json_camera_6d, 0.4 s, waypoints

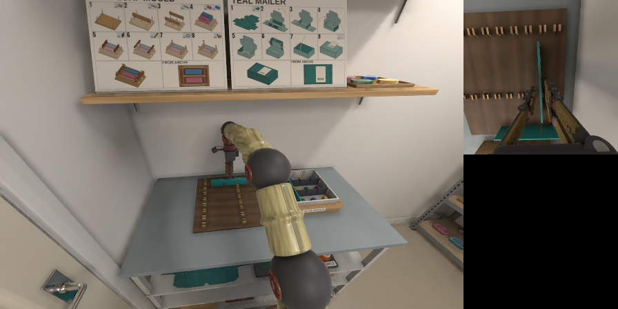R -12 112 927, -1 83 55, -12 -55 83, 19. Base. Camera 706, 0 -83 -56
{"arm": {"position": [-0.012, 0.112, 0.927], "rotation": [-0.993, 0.058, -0.100, -0.116, -0.551, 0.826], "gripper": 0.019}, "base": [0.000, 0.000, 0.000]}

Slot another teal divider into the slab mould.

{"arm": {"position": [-0.009, 0.112, 0.927], "rotation": [-0.993, 0.058, -0.104, -0.118, -0.552, 0.826], "gripper": 0.019}, "base": [0.000, 0.000, 0.000]}
